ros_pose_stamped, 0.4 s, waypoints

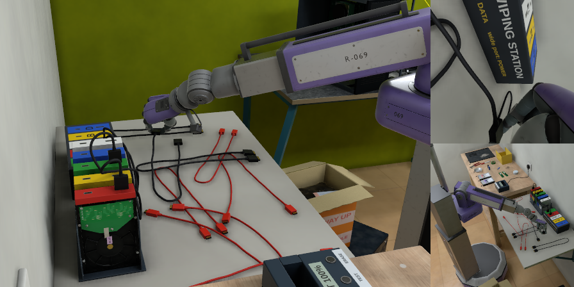R 408 -585 55, -34 -56 -75, 86 -51 -1, 0, tips 19 37 120, 15 70 123, 7 32 70, -8 29 64, -17 31 56. Base. Camera 992 511 604, -52 -74 -43, -82 57 2
pose: {position: {x: 0.4077, y: -0.5855, z: 0.0548}, orientation: {x: 0.813, y: 0.465, z: -0.307, w: 0.170}}
gripper: {position: 0.0000}
thumb: {thumb_x: 0.0185, thumb_y: 0.0370, thumb_z: 0.1203}
index: {index_x: 0.0150, index_y: 0.0697, index_z: 0.1230}
middle: {middle_x: 0.0073, middle_y: 0.0323, middle_z: 0.0702}
ring: {ring_x: -0.0077, ring_y: 0.0288, ring_z: 0.0636}
little: {little_x: -0.0172, little_y: 0.0306, little_z: 0.0563}
base: {forward: 0.0000, left: 0.0000, turn_left: 0.000}

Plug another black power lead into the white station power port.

pose: {position: {x: 0.3898, y: -0.5892, z: 0.0147}, orientation: {x: 0.800, y: 0.450, z: -0.345, w: 0.197}}
thumb: {thumb_x: 0.0195, thumb_y: 0.0571, thumb_z: 0.1102}
index: {index_x: 0.0180, index_y: 0.0477, index_z: 0.1180}
middle: {middle_x: 0.0071, middle_y: 0.0323, middle_z: 0.0699}
ring: {ring_x: -0.0083, ring_y: 0.0291, ring_z: 0.0626}
little: {little_x: -0.0165, little_y: 0.0307, little_z: 0.0567}
base: {forward: -0.0001, left: 0.0001, turn_left: 0.000}
